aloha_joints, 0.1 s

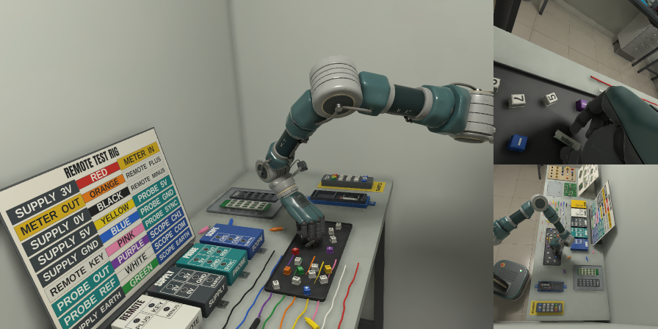R joints 115 33 123 94 56 80 -10, 249 -487 19, -1 -1 -100, 10 100 -1, 9, tips 15 29 125, 15 63 125, 6 44 74, -10 40 66, -21 39 59. Torso joints 631. Base. Camera 1039 26 561, -70 -64 -32, -64 76 -10
[2.003, 0.571, 2.147, 1.648, 0.982, 1.398, -0.178, 0.10, 0.015, 0.029, 0.125, 0.015, 0.063, 0.125, 0.006, 0.044, 0.074, -0.010, 0.040, 0.066, -0.021, 0.039, 0.059, 0.631, 0.000, 0.000, 0.000]

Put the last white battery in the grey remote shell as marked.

[1.997, 0.575, 2.152, 1.644, 0.984, 1.394, -0.179, 0.05, 0.015, 0.035, 0.125, 0.015, 0.060, 0.126, 0.006, 0.044, 0.074, -0.010, 0.040, 0.066, -0.021, 0.039, 0.059, 0.631, 0.000, 0.000, 0.000]
